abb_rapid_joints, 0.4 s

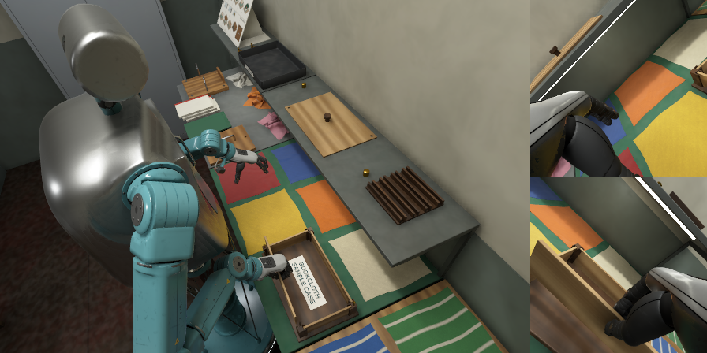R joints -37 32 -27 124 -35 -52 67, 214 -231 149, 10 -2 -99, 98 -16 10, 0, tips 14 40 124, 19 55 125, 3 54 126. L joints -11 14 -28 127 -8 -75 22, 322 124 224, 0 0 -100, -99 17 0, 96, tips 15 12 123, 21 -106 124, 4 -106 125. Torso joints 528. Base. Camera 58 -636 1064, 26 63 -73, 86 -50 -12
T_ROB_R: MoveAbsJ [-37.3,32.4,-26.9,124.1,-34.9,-52.1,67.4], vmax, fine, tool0;
T_ROB_R: g_MoveTo 0.0;
T_ROB_R: Set_thumb [14.2,39.5,124.2];
T_ROB_R: Set_index [18.8,54.5,125.3];
T_ROB_R: Set_middle [3.4,54.2,125.5];
T_ROB_L: MoveAbsJ [-11.1,13.8,-27.8,126.6,-7.6,-74.8,22.4], vmax, fine, tool0;
T_ROB_L: g_MoveTo 96.0;
T_ROB_L: Set_thumb [15.2,12.0,123.1];
T_ROB_L: Set_index [21.2,-105.7,124.2];
T_ROB_L: Set_middle [4.1,-106.2,125.3];
Set_torso [527.6];
Set_base [0.0,0.0,0.0];

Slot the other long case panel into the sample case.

T_ROB_R: MoveAbsJ [-36.3,34.2,-27.3,122.1,-33.0,-49.0,67.1], vmax, fine, tool0;
T_ROB_R: Set_thumb [17.3,67.5,111.3];
T_ROB_R: Set_index [19.7,35.3,116.4];
T_ROB_R: Set_middle [4.9,44.6,120.8];
